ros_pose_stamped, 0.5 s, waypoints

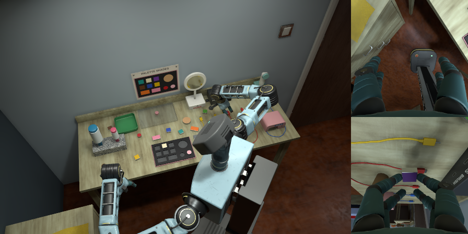R 244 -584 88, -25 -31 -92, 77 -64 0, 27, tips 19 -21 131, 19 22 131, -19 16 130, -19 -16 130. L 407 240 248, 0 0 -100, 0 -100 0, 112, tips 19 66 131, 19 -66 131, -19 -66 131, -19 66 131. Base. Camera -125 524 1440, 36 -52 -78, -85 -52 -5
right_pose: {position: {x: 0.2439, y: -0.5840, z: 0.0884}, orientation: {x: 0.886, y: 0.416, z: -0.183, w: 0.088}}
right_gripper: {position: 0.0266}
right_thumb: {thumb_x: 0.0186, thumb_y: -0.0211, thumb_z: 0.1308}
right_index: {index_x: 0.0186, index_y: 0.0216, index_z: 0.1312}
right_middle: {middle_x: -0.0186, middle_y: 0.0161, middle_z: 0.1297}
right_ring: {ring_x: -0.0186, ring_y: -0.0156, ring_z: 0.1296}
left_pose: {position: {x: 0.4066, y: 0.2397, z: 0.2482}, orientation: {x: -1.000, y: 0.000, z: 0.001, w: 0.000}}
left_gripper: {position: 0.1117}
left_thumb: {thumb_x: 0.0186, thumb_y: 0.0661, thumb_z: 0.1310}
left_index: {index_x: 0.0186, index_y: -0.0661, index_z: 0.1311}
left_middle: {middle_x: -0.0186, middle_y: -0.0661, middle_z: 0.1311}
left_ring: {ring_x: -0.0186, ring_y: 0.0661, ring_z: 0.1310}
base: {forward: 0.0000, left: 0.0000, turn_left: 0.000}

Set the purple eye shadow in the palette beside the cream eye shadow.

right_pose: {position: {x: 0.3157, y: -0.4559, z: 0.0873}, orientation: {x: 0.894, y: 0.401, z: -0.184, w: 0.078}}
right_gripper: {position: 0.0235}
right_thumb: {thumb_x: 0.0186, thumb_y: -0.0201, thumb_z: 0.1308}
right_index: {index_x: 0.0186, index_y: 0.0196, index_z: 0.1311}
right_middle: {middle_x: -0.0186, middle_y: 0.0200, middle_z: 0.1313}
right_ring: {ring_x: -0.0186, ring_y: -0.0194, ring_z: 0.1313}
left_pose: {position: {x: 0.4065, y: 0.2397, z: 0.2483}, orientation: {x: -1.000, y: 0.000, z: 0.001, w: 0.000}}
